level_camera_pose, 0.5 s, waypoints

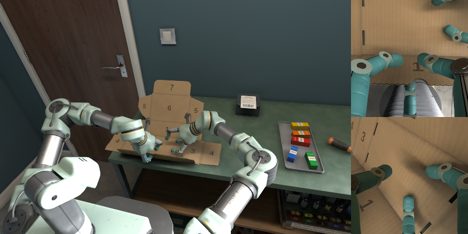R -74 733 756, -67 70 25, 66 71 -23, 54, tips 0 -36 147, 30 17 146, -31 16 147. L -166 696 679, 11 89 44, 95 -23 23, 27, tips 0 21 145, 16 -9 144, -22 -11 145. Base. Camera 1580, -5 61 79, 100 9 0
R482683439433570525566571477054t500500500i500500500m500500500 L458674420511589544595477523027t500500500i500500500m500500500 B500500500

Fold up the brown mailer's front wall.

R482686439433571524567571476070i506514502m498517501 L452678419510591540595479524036t500505501i506496503m499498502
